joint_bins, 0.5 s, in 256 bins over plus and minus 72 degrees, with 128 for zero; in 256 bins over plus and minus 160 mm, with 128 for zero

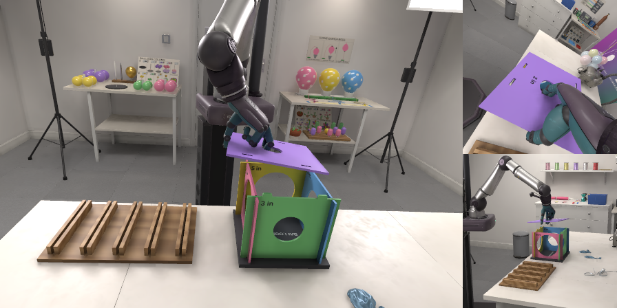R joints 13 38 -16 81 38 73 -106, 534 -124 1030, -17 -12 -98, 39 91 -18, 71, tips 15 3 124, 22 93 125, 7 85 124, -10 41 58, -21 38 54. Torso joints 728. Base. Camera 1115 -378 1283, -86 33 -40, 32 94 8

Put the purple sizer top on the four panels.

128 143 135 118 130 132 127 148 128 128 128 128 128 128 128 128 128 128 128 128 128 128 128 128 128 128 128
